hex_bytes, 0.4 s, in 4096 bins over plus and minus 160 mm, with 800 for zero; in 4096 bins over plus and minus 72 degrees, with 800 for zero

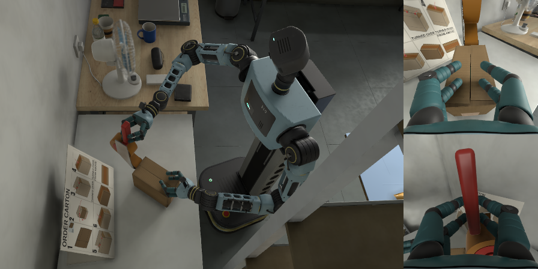R -176 1147 664, -53 0 -85, -84 10 53, 15, tips 17 -15 130, 19 16 130, -19 20 130, -19 -11 130. L -14 1327 560, -78 37 50, 54 1 84, 32, tips 19 24 131, 19 -24 131, -19 -24 131, -19 24 131. Base. Camera 1489, 9 85 51, 99 -10 0

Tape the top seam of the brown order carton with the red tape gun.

85E6718047FE8006C7FFF800800800800800800800800800800800800800800800800800800B78800800800800800800800800800800800800800800800
